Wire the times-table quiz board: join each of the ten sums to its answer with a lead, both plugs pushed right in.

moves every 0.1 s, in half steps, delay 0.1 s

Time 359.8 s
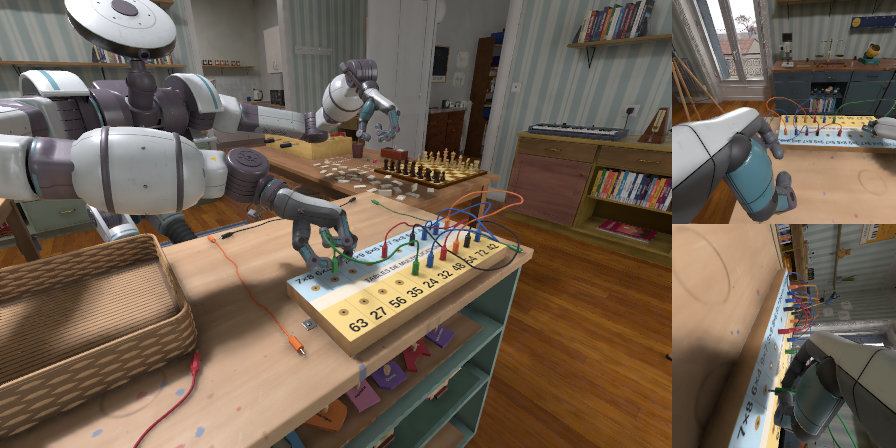C525 R499579372534565432592492538000t524543633i527569636m509556578e357520348 L529539476474588460416499554011t524464634i526419635m509446593e476543605

R499508503
R499508503
R497508504
hold
Rt501505497i501495497
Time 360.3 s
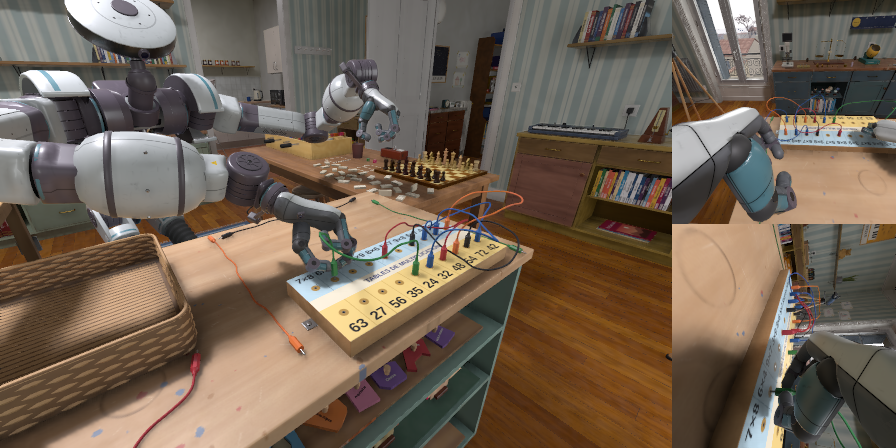C525 R499581373534565432592492538000t524543633i527569636m509556578e357521348 L528539476474588460416499554011t524464634i526419635m509446593e476543605

Rt501506497i501494497
Rt501507497i501493496
Rt501508497i501492496
Rt501509496i502491495
Rt501510496i502490495
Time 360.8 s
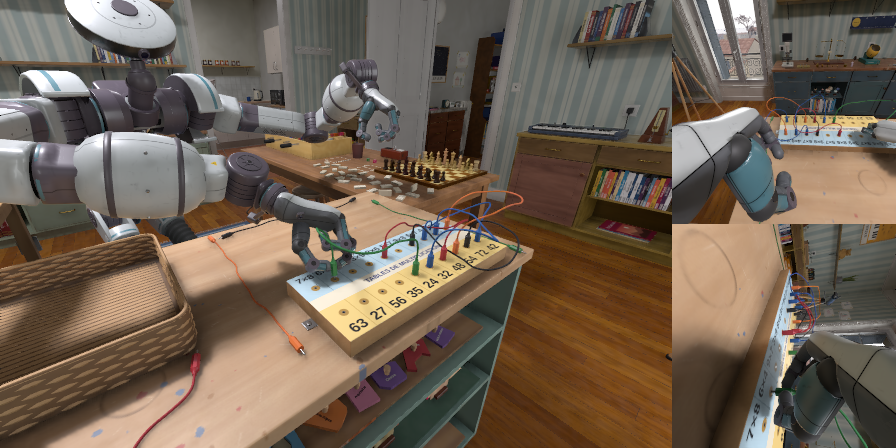C525 R499581373534565432592492538000t524543633i527569636m509556578e357521348 L528539476474588460416499554011t524464634i526419635m509446593e476543605

hold
hold
hold
hold
hold
R501508497
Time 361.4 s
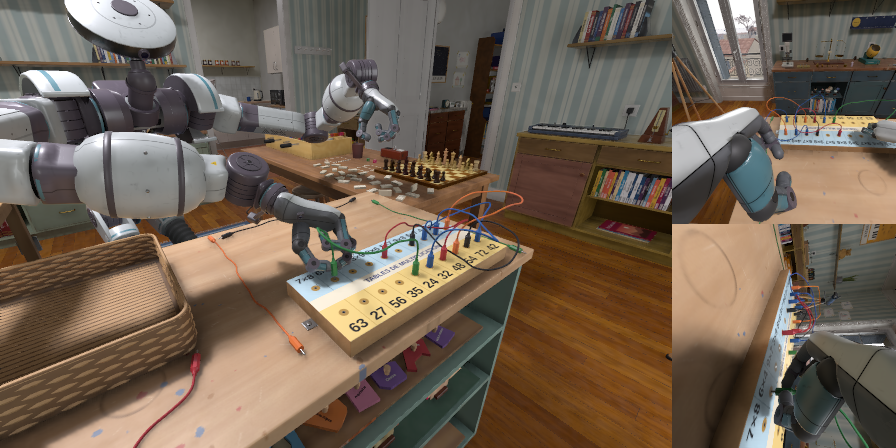C525 R499581373534565432592492538000t524543633i527569636m509556578e357521348 L528539476474588460416499554011t524464634i526419635m509446593e476543605

R503512496
R503516496
R501518497
R501516497
hold
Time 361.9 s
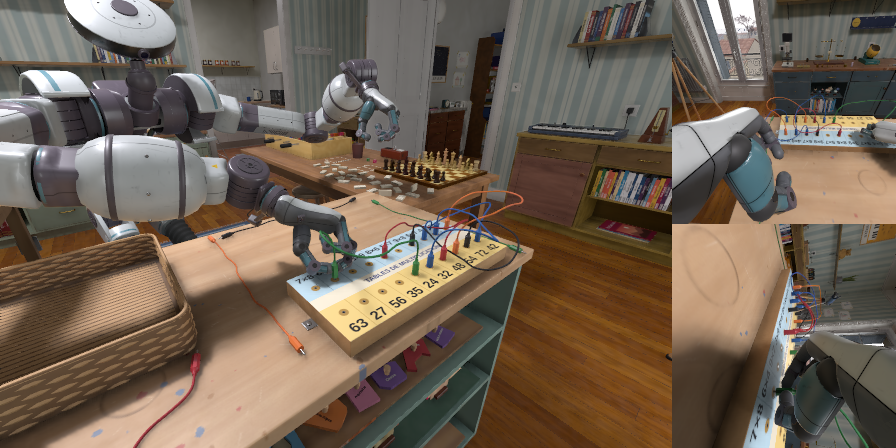C525 R499582372534565432592492538000t523544633i527569636m509556578e358522348 L528539476474588460416499554011t524464634i526419635m509446593e476543605

hold
R499506498t502507497i501492496
R499500498t501502499i501497499
R501492497t500499500i500501500
R502484495e500486500
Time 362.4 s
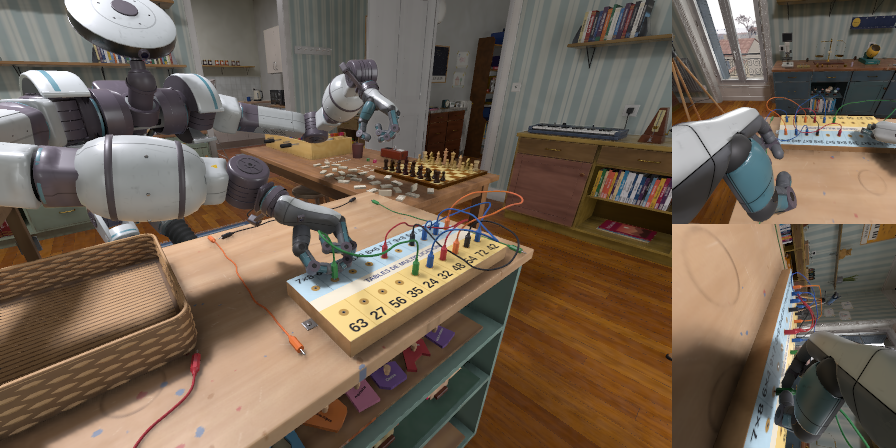C525 R499582372534565432592492538000t524543633i527569636m509556578e357522348 L529539476474588460416499554011t524464634i526419635m509446593e476543605

R501478493t499499500e500482500
R502476495t500499500i500501500e500482500
R501486497t500496500i500504500
Rt500496500i499505500m500500501
Rt500498500i499505499m500499506
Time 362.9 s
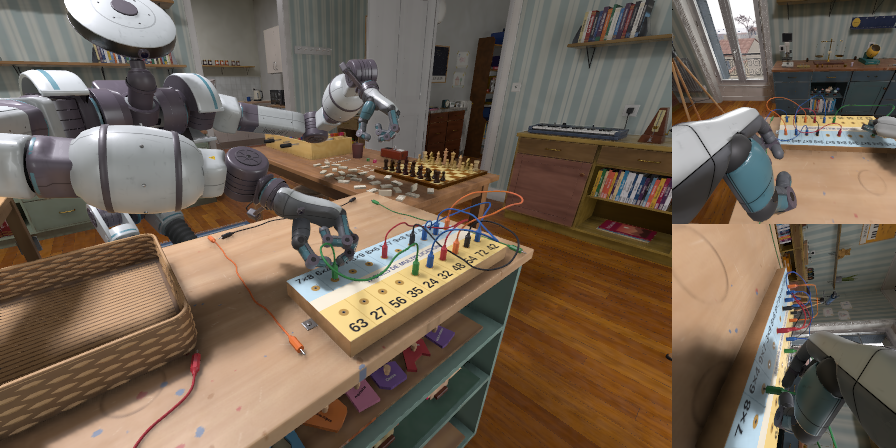C525 R499578371534565432592492538005t523540633i527574636m509556578e357519348 L528539476474588460416499554011t524464634i526419635m509446593e476543605

Rm500499507
Rt501501500m500500507
Rm500500508
Rm500500507
Rm500499506
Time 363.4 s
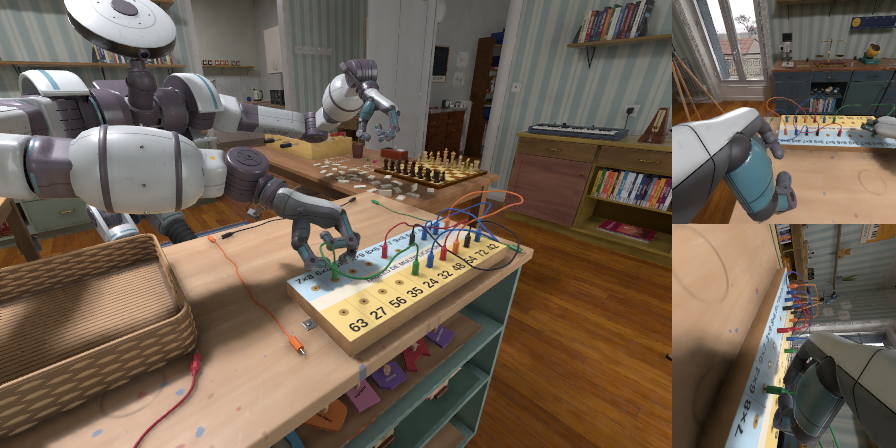C525 R499578371534565432592492538006t524540633i526576636m509555590e357519348 L529539476474588460416499554011t524464634i526419635m509446593e476543605

Rt500504500i500496500
Rt500505500i501495500
Ri501495500
Rt500503500i501495500
Rt500503500i500495500
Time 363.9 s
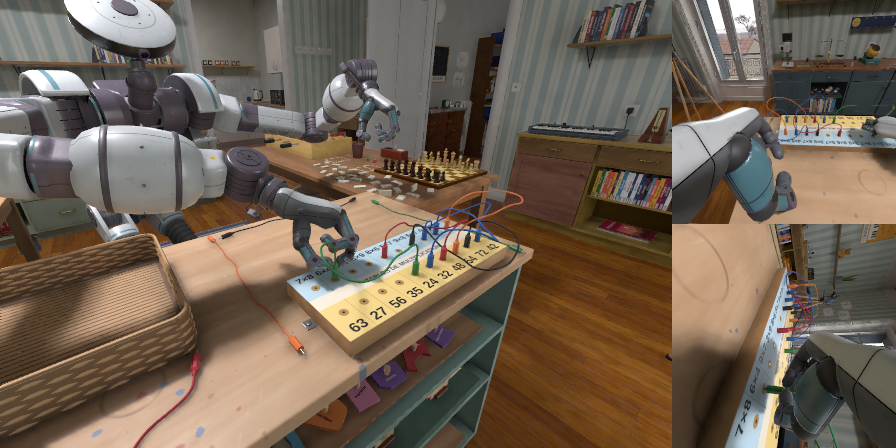C525 R499578371534565432592492538000t524544633i527571636m509554593e357519348 L529539476474588460416499554011t524464634i526419635m509446593e476543605

Rt500498500i500495500
Rt500501499i500497498
Rt501503498m500500498
Rt501506498i501497498m500500497
R500502500t501506498i501496498m500500496
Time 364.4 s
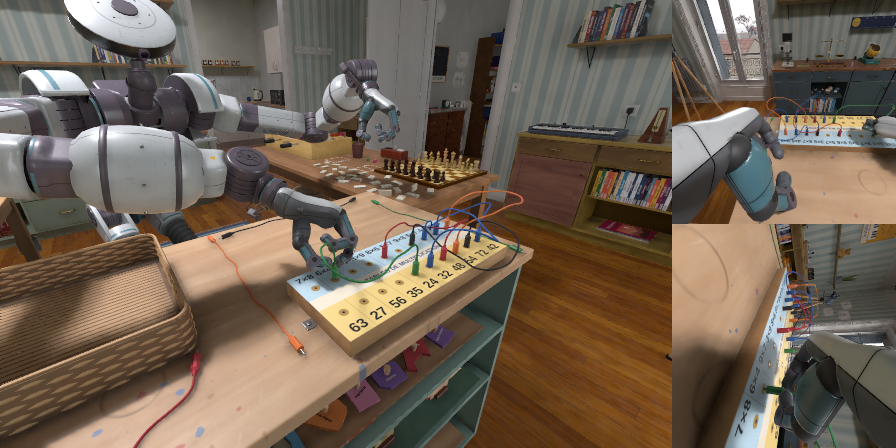C525 R499578371534565432592492538000t524544633i527569635m509554591e357519348 L529539476474588460416499554011t524464634i526419635m509446593e476543605

R500504500t501506498i501495498m500500497
R500508500t501507497i501494497m500500497
R502514499m500500497
R501520497t502508497i501493497m500500497
R501524497
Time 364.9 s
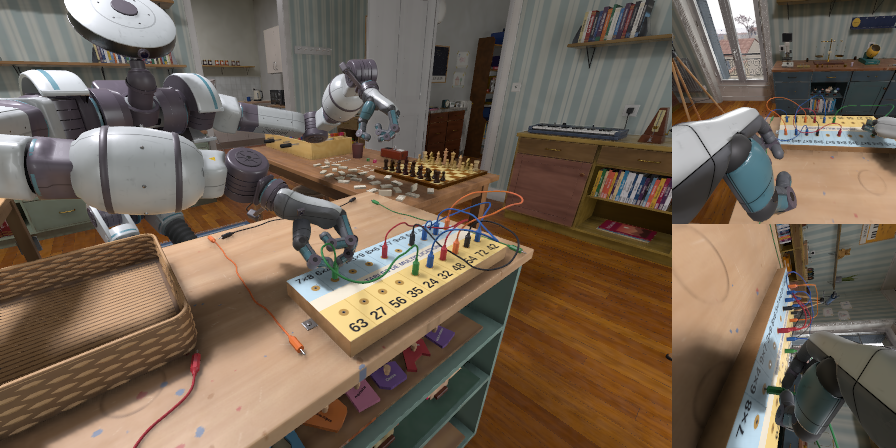C525 R499579371534565432592492538000t523544634i527569636m509554586e357520348 L528539476474588460416499554011t524464634i526419635m509446593e476543605

R500526496t503509496i502492496m500500498
R502526495i502491495
Rt504510496i502490495
hold
Rt504511496i501489494m500501498
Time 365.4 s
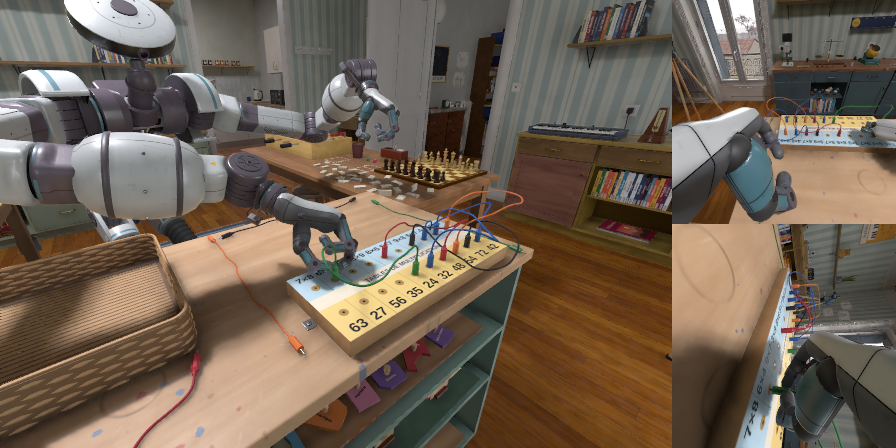C525 R499580371534565432592492538000t522544633i528570636m509554584e357521348 L528539476474588460416500554011t524464634i526419635m509446593e476543605

hold
Rt505512495i503488493
R503516496
R503520496
R501524497t505513494i501486492m500500498
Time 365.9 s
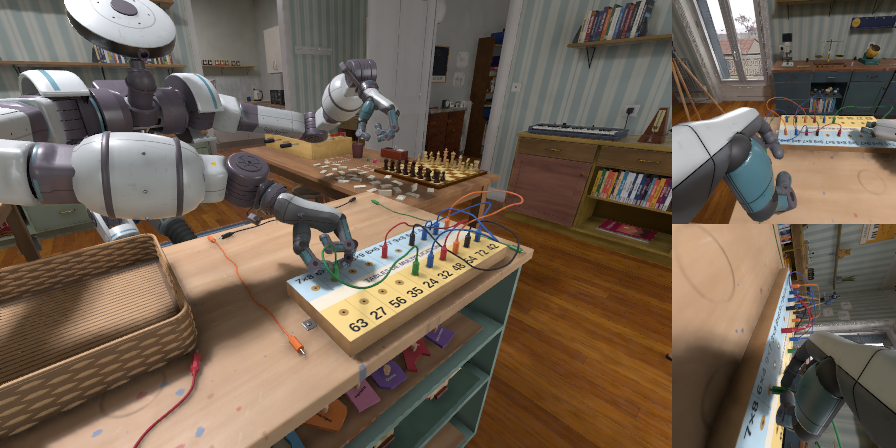C525 R499581371534565432592492538000t522545632i529570636m509555582e357521348 L528539476474588460416499554011t524464634i526419635m509446593e476543605

R500524496
Rt505514494m500500498
hold
Rt505515493i503485491m500500499
hold
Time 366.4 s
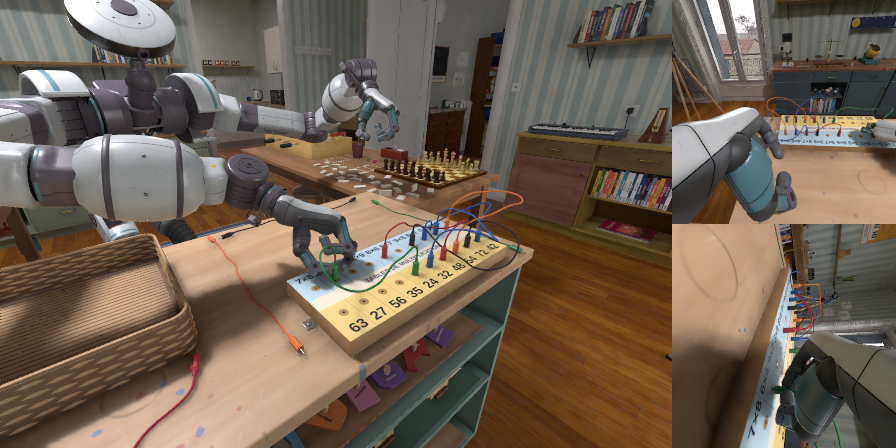C525 R499581371534565432592492538000t522545633i527570636m509555580e357522348 L528539476474588460416500554011t524464634i526419635m509446593e476543605

hold
hold
R500516496498502501500
R500516496
hold
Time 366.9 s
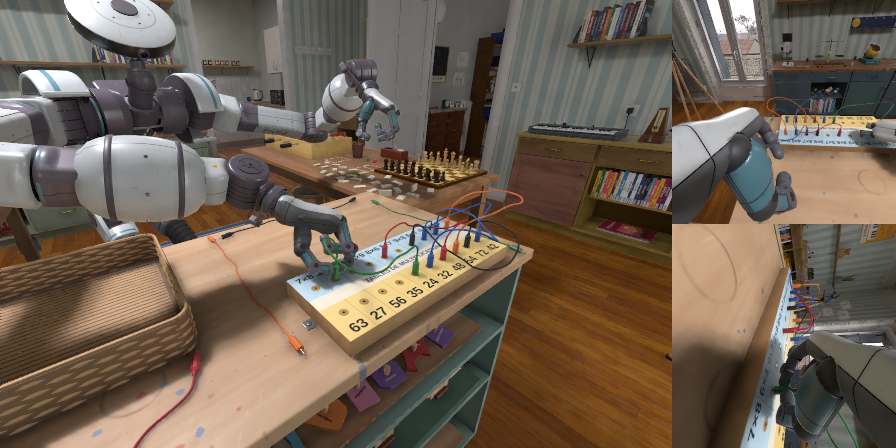C525 R500581371534564431592491537000t522545633i532569636m509555580e358522348 L528539476474588460416499554011t524464634i526419635m509446593e476543605

hold
Rt507515493i498484490m500501499
hold
hold
Ri501484491
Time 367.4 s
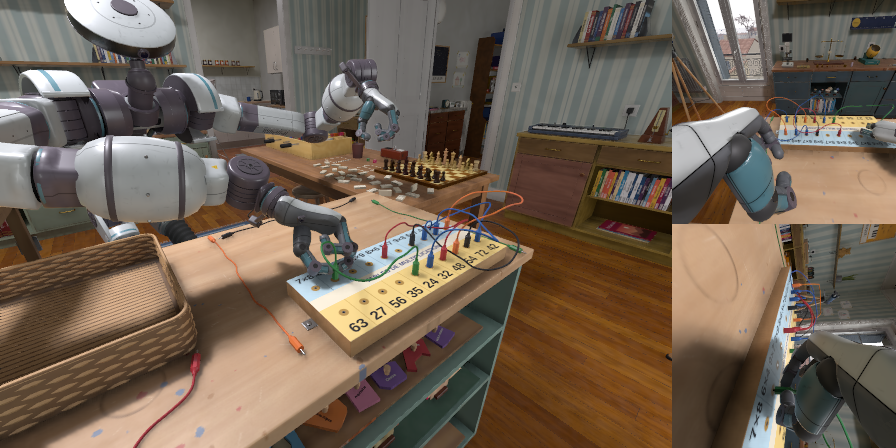C525 R499582371533564431592492537000t522545633i528570636m509556579e358522348 L528539476474588460416499554011t524464634i526419635m509446593e476543605

hold
R503514496500500500500
hold
R502514495
hold
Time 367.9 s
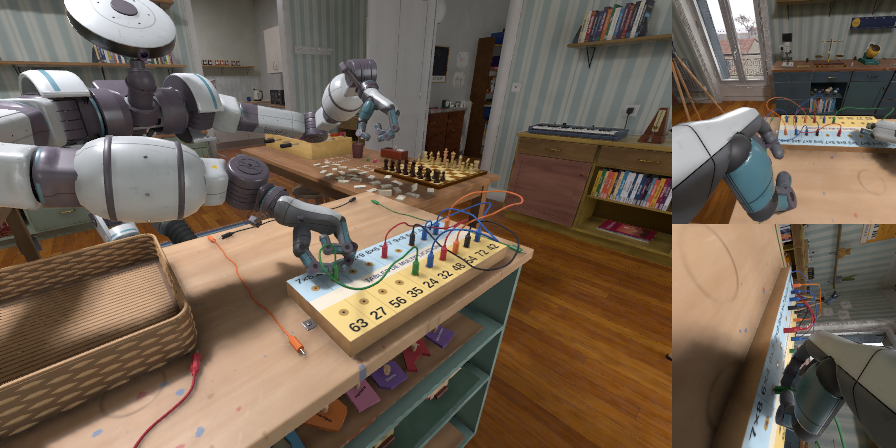C525 R499582371534564431592492537000t523545633i529570636m509556579e357522348 L528539476474588460416500554011t524464634i526419635m509446593e476543605

hold
hold
R503518496
R503520496
R503522496
hold
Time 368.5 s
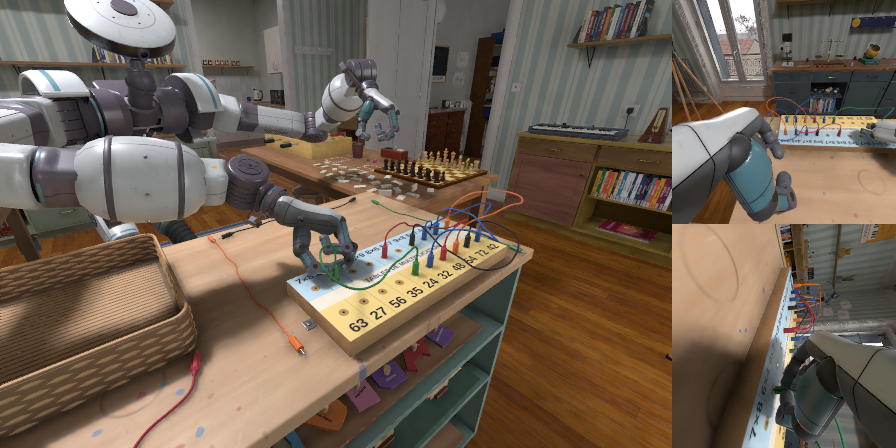C525 R499582371534564431592491537000t523545633i529570636m509556579e358523348 L528539476474588460416500554011t524464634i526419635m509446593e476543605

Rt503515493
hold
R502514495
Re505486502
Re513462505
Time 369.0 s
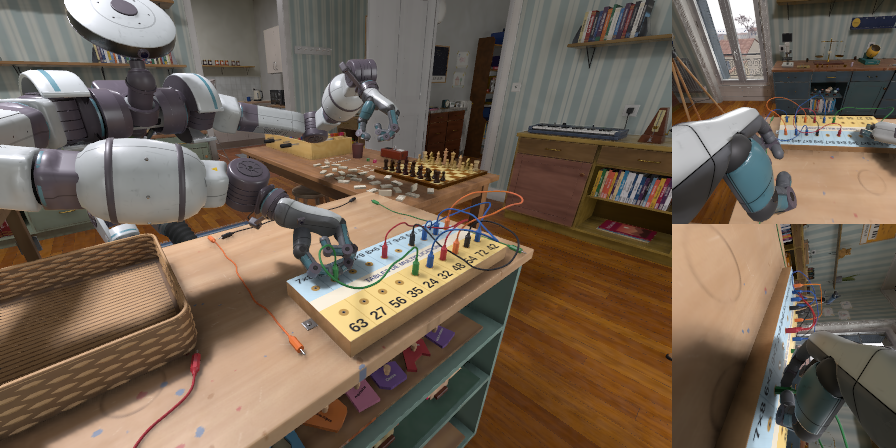C525 R499583371534564431592491537000t522545633i529570636m509556579e358522348 L528539476474588460416499554011t524464634i526419635m509446593e476543605

Re513446505
R504512496e514442506
Re519440511
Re520442513
Re524442517
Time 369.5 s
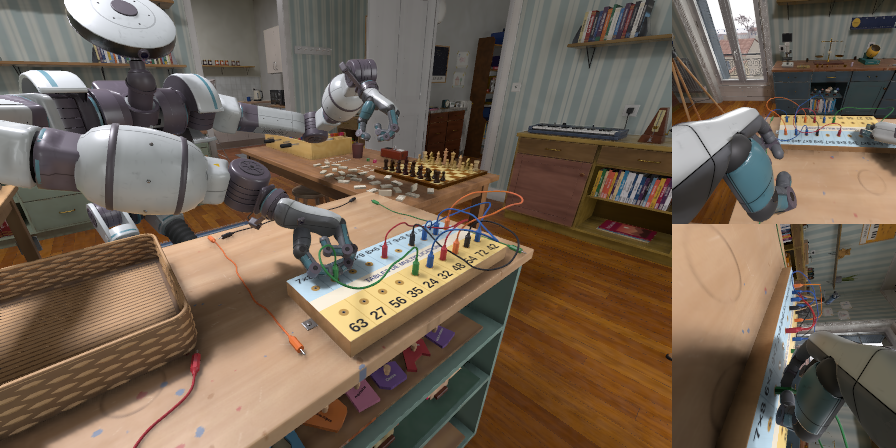C525 R499583371534564431592491537000t522545633i529570636m509556579e362508350 L528539476474588460416500554011t524464634i526419635m509446593e476543605

Re522440518
hold
hold
hold
hold
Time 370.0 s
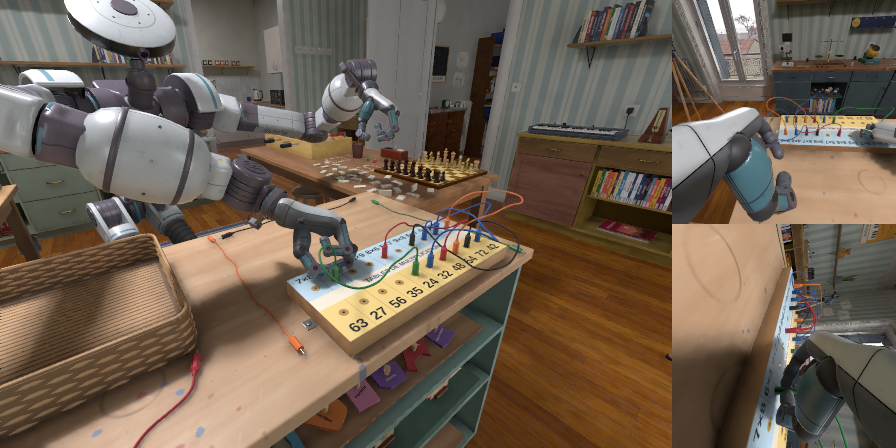C525 R499583371534564431592492537000t522544633i529569636m509556579e364499352 L528539476474588460416499554011t524464634i526419635m509446593e476543605

hold
R503508496t503512495i501488493
R501504497t501504498i500496498
R502500499t500499500i500501500e504494503
R502498499e501492502
R500498500t500499500e501492502
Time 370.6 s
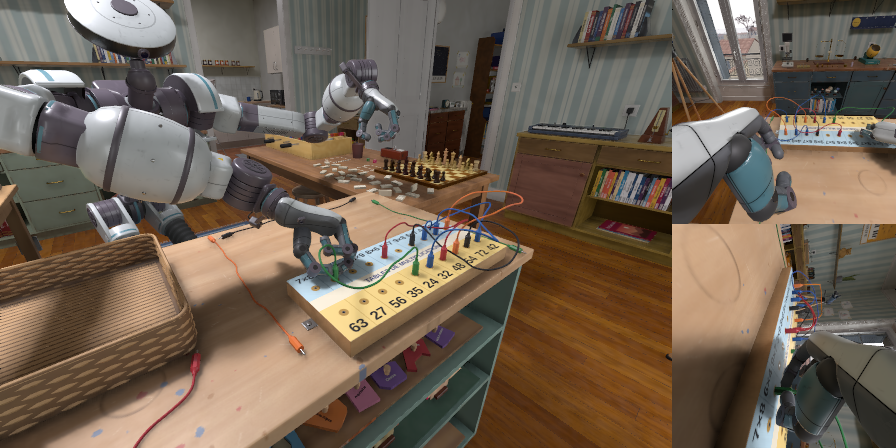C525 R499583372533565431592492537000t521543633i529570636m509556579e364498353 L529539476474588460416499554011t524464634i526419635m509446593e476543605

R500496500t501499500i500502500
R495484509t500497500i500504500
R493466517t501492501i499510499m500499504
R492442520t501491501i498510499m500498508
R494426514501502502500t502495500i498506499m500498509e490450507
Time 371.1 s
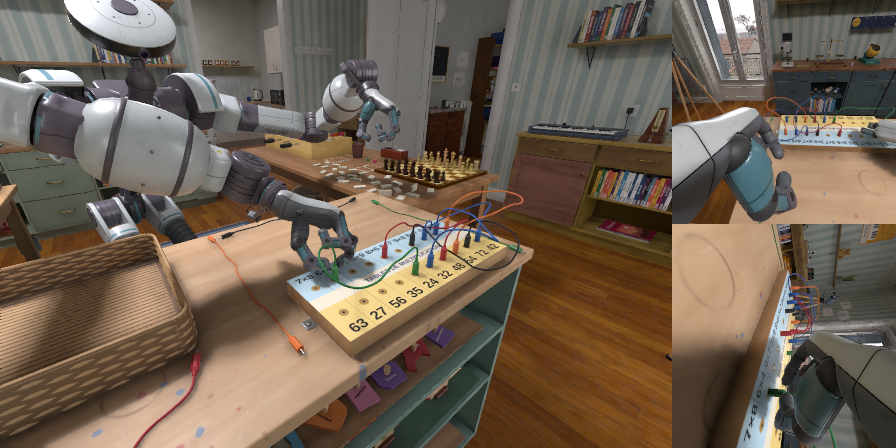C525 R498578374533564431592492537008t522538633i528577636m509556581e364496353 L529539476473588460416499554011t524464634i526419635m509446593e476543605

R497418508509514505500t501499500i498502500m500499509e499436516
R499422503519526506500e510434524
R500434500529540508500m499500504e518442527
R497446495534546510500e521458525
R492452488538550508500t501500500e516470519
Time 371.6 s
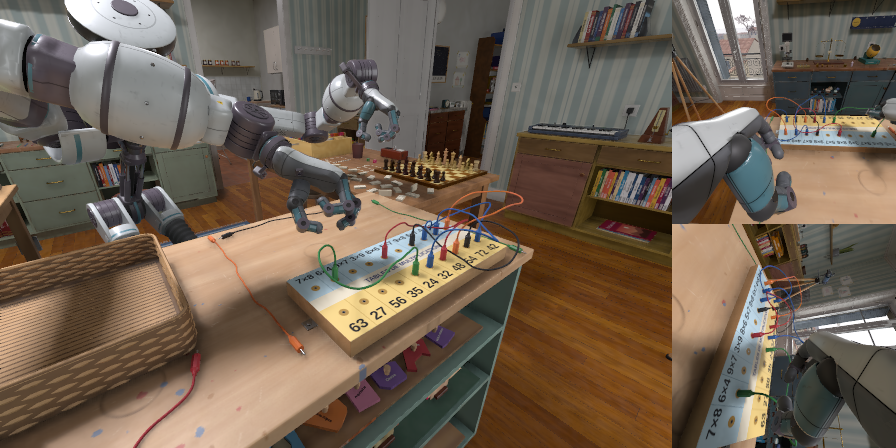C525 R496560375514577438599493513012t523535633i526581635m508554592e365481358 L529539476474588460416499554011t524464634i526419635m509446593e476543605

R483460479538552504500m500500501e504482509
R477470471538552499500e490492498
R471484463536552496500e481504489
R469496460537550493500e476514483
R469504460535550489500e472518480
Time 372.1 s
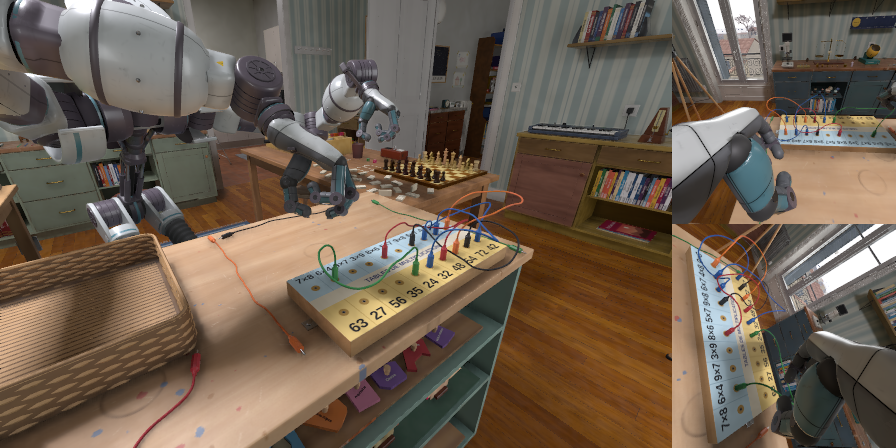C525 R490554369493593465594495467012t524535633i526581635m508554593e362479357 L529539476474588460416499554011t524464634i526419635m509446593e476543605

R467512461534550488500e469524478 L500500500
R468516462532550484500e466526477
R468518462530550480500e461528475
R468522462528552480500e459528476
R469526464526552476500e459532476
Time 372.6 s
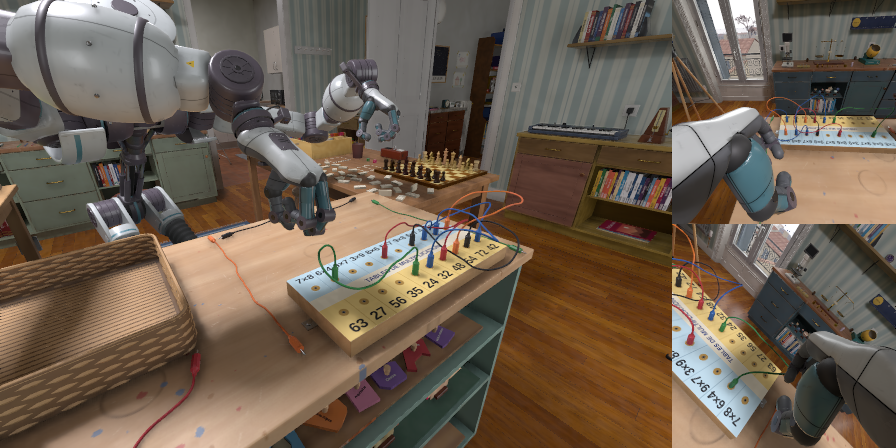C525 R482558361499600495570497429012t524535633i526581635m508554593e353486351 L529539476474588460416499554011t524464634i526419635m509446593e476543605

R472526465524550472500e457532477
R473530469522550471500e458532478
R473532469519550471500
R477536471515552468500
R480538472513552467500
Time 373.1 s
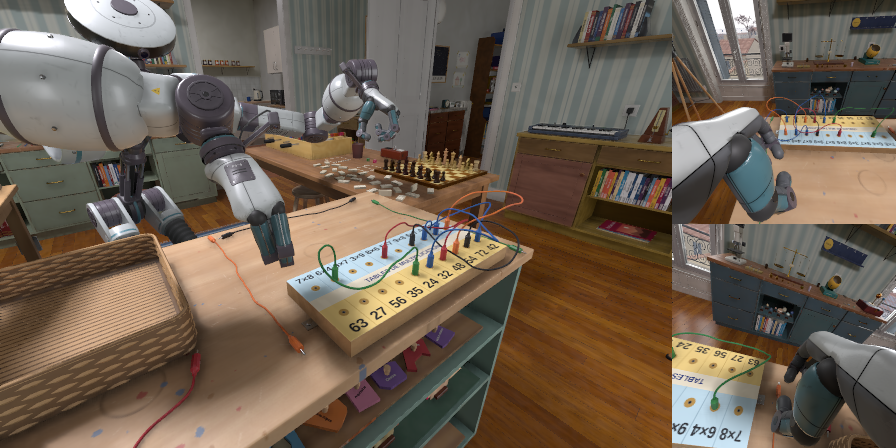C525 R476565353525596508532500405012t524535633i526581635m508554593e343495345 L529539476474588460416499554011t524464634i526419635m509446593e476543605

R484540477510552466500e485536487
R486542476505552466500
R493544481502552463500
R498546483500550464500
R502552486497544468500e530548503
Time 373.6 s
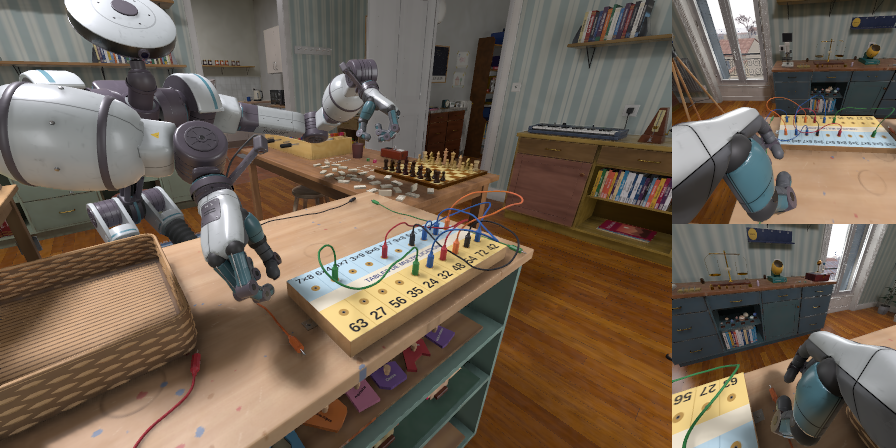C525 R475575347555584495489502401012t524535633i526581635m508554593e342506343 L528539476474588460416499554011t524464634i526419635m509446593e476543605

R506556486497538475500e537542506
R510554488497524486500e535536507
R511546490497510495500e523526506
R506530495
R504510498
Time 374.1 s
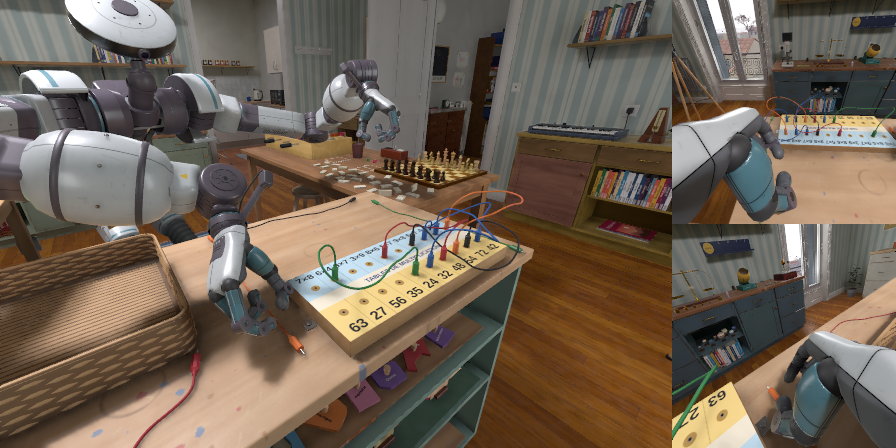C525 R477586344562577483471502404012t524535633i526581635m508554593e348514345 L529539476474588460416499554011t524464634i526419635m509446593e476542605

hold
hold
hold
R513512487
R528526475
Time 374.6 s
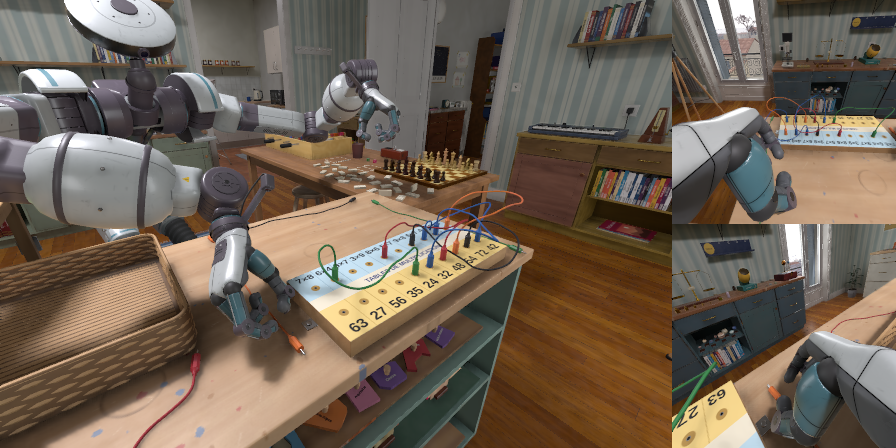C525 R478587343562577483471502404012t524535633i526581635m508554593e349515345 L528539476474588460416499554011t524464634i526419635m509446593e476543605

R532536475
R526532485e523512506
R516526492
R511520495
hold
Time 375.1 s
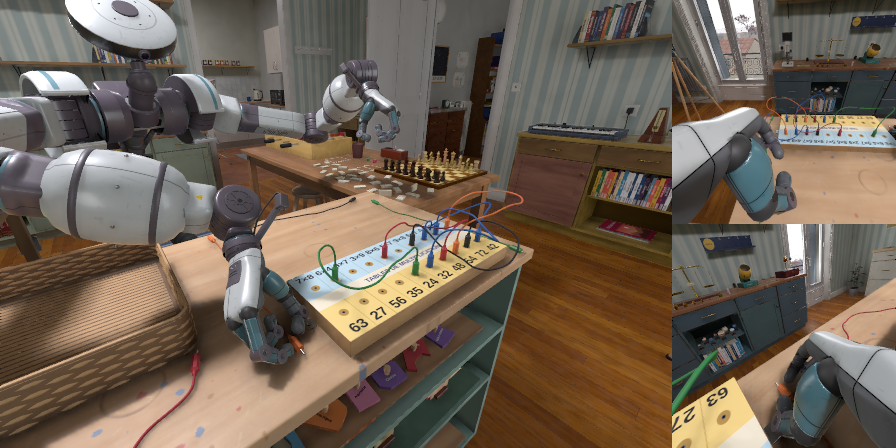C525 R483594339562577483471502404012t524535633i526581635m508554593e354518346 L529539476474588460416499554011t524464634i526419635m509446593e477543605

hold
R500500500
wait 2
R500502500
R500504500
R500506500
R500500500
